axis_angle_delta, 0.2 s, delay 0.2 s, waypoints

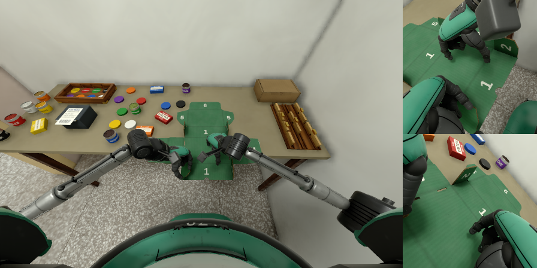R 403 -51 822, 0 0 -100, 93 36 0, 62, tips 18 -9 123, 16 92 127, 6 44 75, -10 40 66, -21 39 60. L 302 62 852, -37 -13 -92, -79 56 24, 22, tips 15 -21 124, 15 -72 125, 6 -44 74, -10 -40 66, -21 -39 59. Base. Head 0 49. Camera 109 0 1345, 60 0 -80, 0 -100 0

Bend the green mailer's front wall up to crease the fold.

right position: 0.6 0.2 1.4; rotation: -0.03 0.05 1.00 15.4; gripper: 7.0; thumb: -0.3 -0.2 0.1; index: -0.1 1.3 -0.3; middle: 0.0 0.0 0.0; ring: 0.0 0.0 0.0; little: 0.1 0.0 0.0
left position: -1.0 -3.0 2.0; rotation: -0.29 -0.94 -0.17 13.9; gripper: 2.0; thumb: 0.0 -0.1 0.0; index: 0.0 0.1 0.0; middle: 0.0 0.0 0.0; ring: 0.0 0.0 0.0; little: 0.0 0.0 0.0
base: -0.1 0.0 0.0
head: -0.2 0.0
